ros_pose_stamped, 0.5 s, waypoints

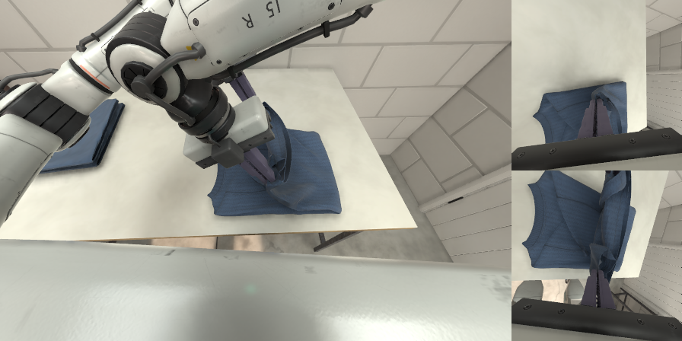R 327 -11 156, 6 -47 -88, 13 -87 47, 3. L 548 23 154, 6 -46 -88, 13 -87 47, 4. Base. Head 3 57. Camera 139 4 467, 54 3 -84, 5 -100 0
right_pose: {position: {x: 0.3267, y: -0.0105, z: 0.1563}, orientation: {x: 0.968, y: 0.071, z: 0.013, w: 0.242}}
right_gripper: {position: 0.0030}
left_pose: {position: {x: 0.5475, y: 0.0234, z: 0.1540}, orientation: {x: 0.968, y: 0.072, z: 0.011, w: 0.240}}
left_gripper: {position: 0.0035}
base: {forward: 0.0000, left: 0.0000, turn_left: 0.000}
head: {pan: 0.052, tilt: 1.001}

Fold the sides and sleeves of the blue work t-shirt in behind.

right_pose: {position: {x: 0.3245, y: -0.0354, z: 0.1557}, orientation: {x: 0.970, y: 0.034, z: 0.004, w: 0.241}}
right_gripper: {position: 0.0043}
left_pose: {position: {x: 0.5476, y: -0.0189, z: 0.1540}, orientation: {x: 0.970, y: 0.032, z: 0.004, w: 0.242}}
left_gripper: {position: 0.0000}
base: {forward: 0.0000, left: 0.0000, turn_left: 0.084}
head: {pan: 0.055, tilt: 1.001}
